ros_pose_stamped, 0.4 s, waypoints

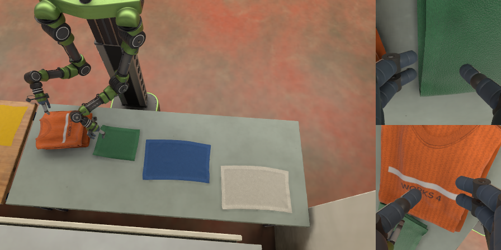R 427 -352 1043, 26 0 -97, -84 -49 -22, 40, tips 0 -29 145, 12 28 146, -12 28 146. L 518 -42 868, 21 10 -97, 1 99 11, 50, tips 0 34 145, 12 -33 147, -12 -34 147. Base. Camera 1124 628 2599, -40 -3 -91, -10 99 2
right_pose: {position: {x: 0.4272, y: -0.3517, z: 1.0427}, orientation: {x: -0.856, y: 0.500, z: -0.113, w: 0.065}}
right_gripper: {position: 0.0400}
right_thumb: {thumb_x: 0.0000, thumb_y: -0.0289, thumb_z: 0.1454}
right_index: {index_x: 0.0115, index_y: 0.0283, index_z: 0.1465}
right_middle: {middle_x: -0.0115, middle_y: 0.0281, middle_z: 0.1463}
left_pose: {position: {x: 0.5175, y: -0.0424, z: 0.8684}, orientation: {x: 0.012, y: 0.993, z: 0.052, w: 0.104}}
left_gripper: {position: 0.0502}
left_thumb: {thumb_x: 0.0000, thumb_y: 0.0342, thumb_z: 0.1454}
left_index: {index_x: 0.0115, index_y: -0.0327, index_z: 0.1468}
left_middle: {middle_x: -0.0115, middle_y: -0.0335, middle_z: 0.1466}
base: {forward: 0.0000, left: 0.0000, turn_left: 0.000}

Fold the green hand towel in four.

right_pose: {position: {x: 0.4273, y: -0.3517, z: 1.0425}, orientation: {x: -0.856, y: 0.500, z: -0.113, w: 0.065}}
right_thumb: {thumb_x: 0.0000, thumb_y: -0.0292, thumb_z: 0.1448}
right_index: {index_x: 0.0115, index_y: 0.0282, index_z: 0.1464}
right_middle: {middle_x: -0.0115, middle_y: 0.0279, middle_z: 0.1463}
left_pose: {position: {x: 0.5179, y: -0.0359, z: 0.8247}, orientation: {x: 0.007, y: 0.993, z: 0.053, w: 0.103}}
left_gripper: {position: 0.0501}
left_thumb: {thumb_x: 0.0000, thumb_y: 0.0343, thumb_z: 0.1453}
left_index: {index_x: 0.0115, index_y: -0.0323, index_z: 0.1465}
left_middle: {middle_x: -0.0115, middle_y: -0.0339, middle_z: 0.1466}
base: {forward: 0.0001, left: -0.0001, turn_left: 0.000}
